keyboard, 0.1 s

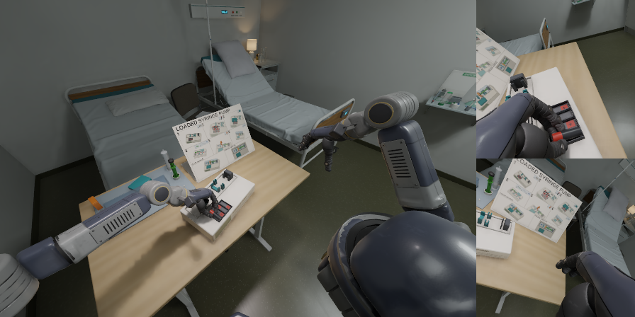R 253 355 423, 0 100 0, -44 0 90, 96, tips 15 -12 123, 21 106 124, 4 106 125, -13 107 122, -28 104 102. L -100 571 352, 32 93 -18, -53 2 -85, 8, tips 16 -34 125, 24 -58 126, 6 -56 125, -10 -43 56, -22 -42 51. Base. Head -26 40. Camera 1514, 0 65 76, 100 0 0

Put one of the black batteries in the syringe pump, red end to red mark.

L> x1 thumb 0 4 1 index 0 -3 1 middle 0 -2 0
